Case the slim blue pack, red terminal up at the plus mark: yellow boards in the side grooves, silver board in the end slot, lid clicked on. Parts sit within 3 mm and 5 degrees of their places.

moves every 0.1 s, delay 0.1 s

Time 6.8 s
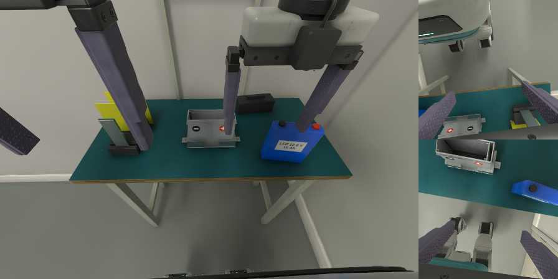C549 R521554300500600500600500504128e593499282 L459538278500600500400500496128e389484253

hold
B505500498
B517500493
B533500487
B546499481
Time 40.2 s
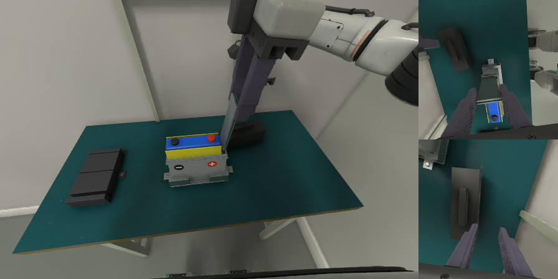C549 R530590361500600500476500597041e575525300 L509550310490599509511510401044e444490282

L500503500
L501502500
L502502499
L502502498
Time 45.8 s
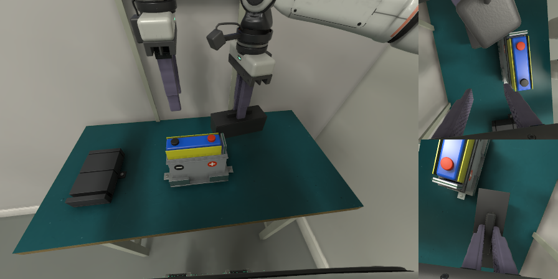C549 R516574337500600501474499597015e579515296 L472558332501600501512500401060e413501286

R478457480500503500500 L454500526
R476461478500503500500e481476494 L455501526
R471473473500504500500 L463500522
R467485468500505500500 L472500516500500501500
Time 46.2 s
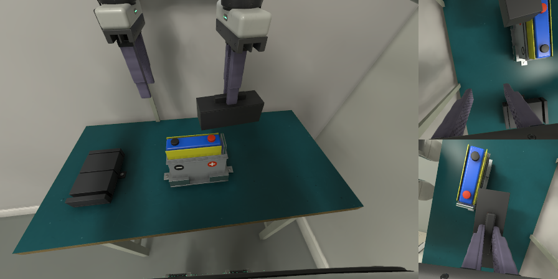C549 R506555328500600500479500598015e572505295 L452558343501600500512500401060e406504285

R464495466500505500500 L485500508
R465501467499505500500
R474506475499504500500e484495499
R485510485500502501500
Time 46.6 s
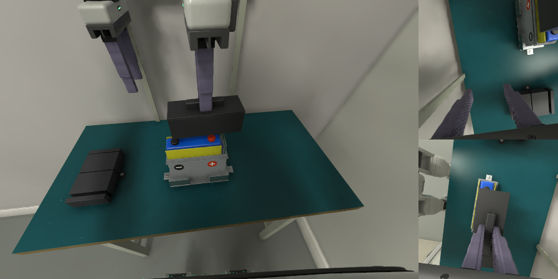C549 R491551313501600500486500599015e562500294 L445557347500600500512500401060e405505285

R494508494500501501500
R498503498
hold
hold
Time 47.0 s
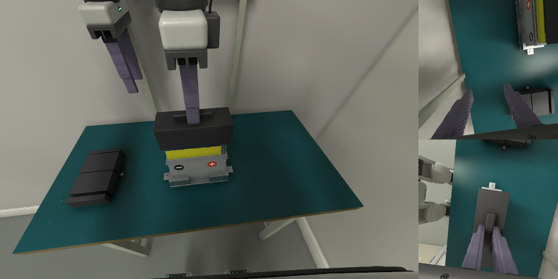C549 R487555309500600500488500599015e559500294 L445558347500600500512500401060e405505285

R500507501
R500515502
R501519501500500501500
R502519499501500502500
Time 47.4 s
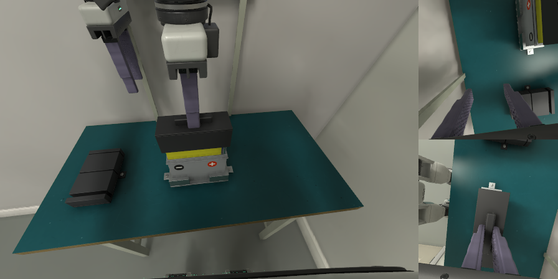C549 R487559310500600500488500599015e560502295 L445558347500600500512500401060e405505285

R502515498502500502500
R502509497502500501500
R501506499
R500505500
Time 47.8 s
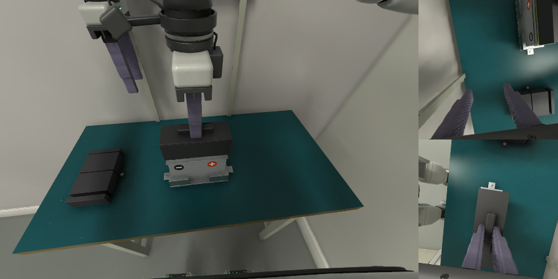C549 R488565309498600503488497599015e563505296 L445558347500600500512500401060e405505285

hold
R499502501
R498502502
R498502502
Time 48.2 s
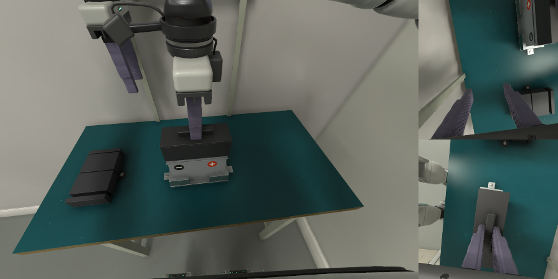C549 R487566309498600503488497599015e563505296 L445558347500600500512500401060e405505285

R498502502498500499500
R499503501497500498500
R500507500498500498500e495501501
R500510500e499500500
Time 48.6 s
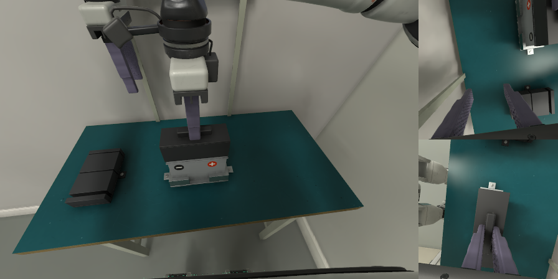C549 R487568310500600500488500599015e561506297 L445558347500600500512500401060e405505285

R500510499
R500512500
R500516500
R500517500
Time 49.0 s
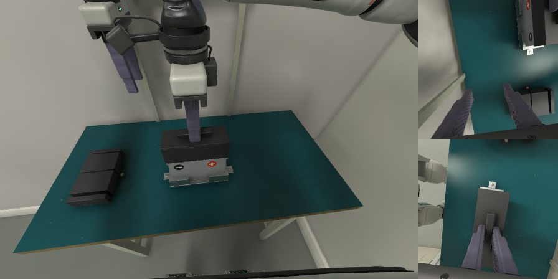C549 R487569310500600500489500599015e561506297 L445558348500600500512500401060e405505286

R500512500
R500505500
R500500500
R500497500
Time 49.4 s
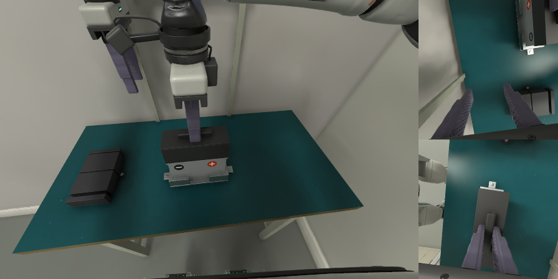C549 R487569310500600500489500599015e561506297 L445558347500600500512500401060e405505285

R500496499
hold
hold
L500500500
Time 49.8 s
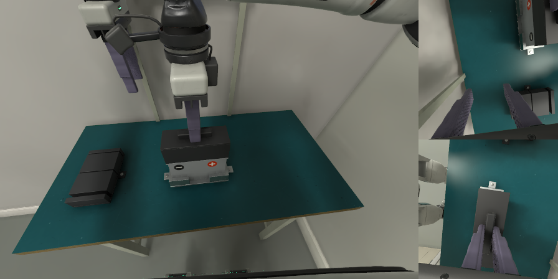C549 R487569309500600500489500599015e561506297 L445557347500600500512500401060e405505285

R500499499500500500500
hold
R500499500
hold
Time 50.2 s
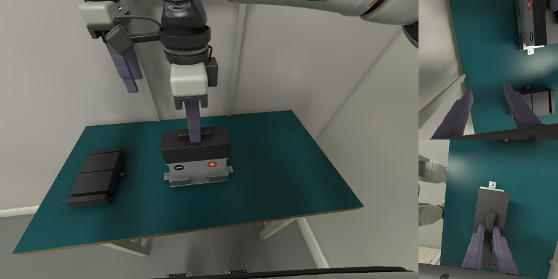C549 R487569309500600500489500599015e561506297 L445558348500600500512500401060e406505285

R500500500
hold
hold
hold
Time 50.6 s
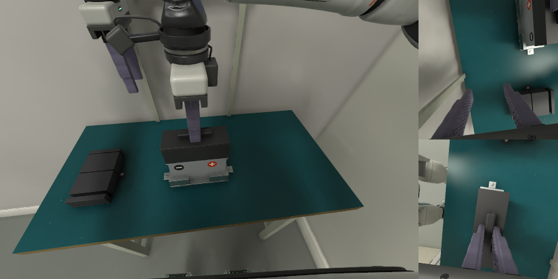C549 R487569310500600500489500599015e561507297 L445558348500600500512500401060e405505285

R500500500500500500519
hold
hold
hold
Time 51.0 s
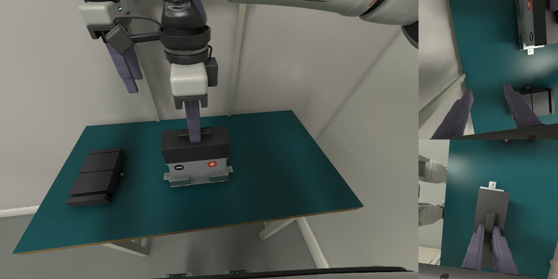C549 R487569310500600500489500599023e561507297 L445558348500600500512500401060e405505285

R500500500500500500540
R500490499500500500540
R500475499499500500540
R504462494499500499540
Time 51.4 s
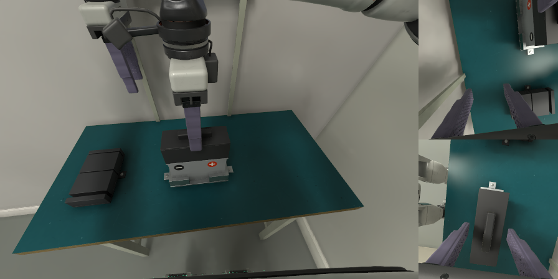C549 R487566309500600500489500599084e561506297 L445558348500600500512500401060e405505285

R510456487500500499534e506478488
R514460482
R513470482
R509483488
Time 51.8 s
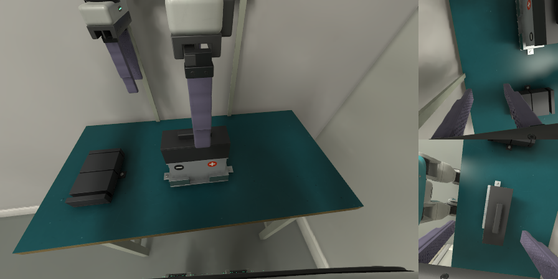C549 R491548304500600500489500599128e563498293 L445558348500600500512500401060e405505285

hold
R501499499
hold
hold
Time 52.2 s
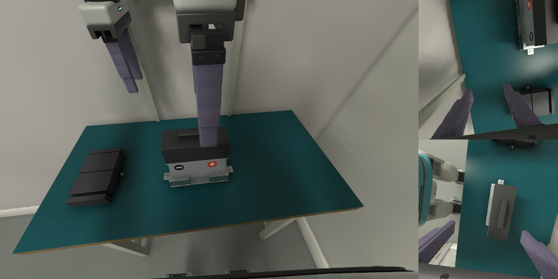C549 R493545301500600500489500599128e565496291 L445558348500600500512500401060e405505285

hold
hold
hold
hold
